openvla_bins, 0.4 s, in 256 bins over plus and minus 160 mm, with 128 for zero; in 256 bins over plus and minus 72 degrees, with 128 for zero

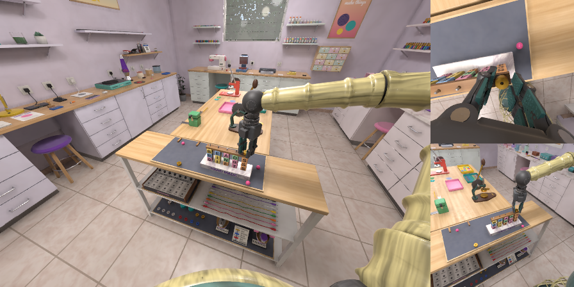R 145 33 668, 1 81 58, 66 43 -61, 33. Base. Head -12 36. Camera 578, 0 -81 -59

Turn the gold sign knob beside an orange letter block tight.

128 128 128 128 63 82 76 128 128 128 128 128
